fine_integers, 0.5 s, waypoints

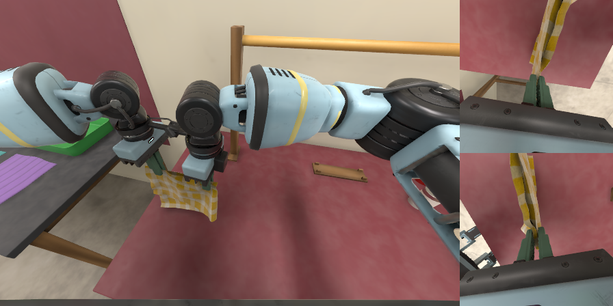R 419 57 985, 0 6 -100, 96 -27 -2, 9. L 462 195 986, -3 -5 -100, -96 28 2, 3. Base. Head 0 45. Camera 195 0 1316, 71 0 -70, 0 -100 0
41916,5697,98465,-24702,-18644,-490,907,46231,19512,98626,18444,-24711,314,328,0,0,0,13,7817

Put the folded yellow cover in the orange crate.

41685,5758,100196,-24750,-18687,-608,435,45964,19655,100274,18485,-24775,450,0,-3,-21,-1,14,7819
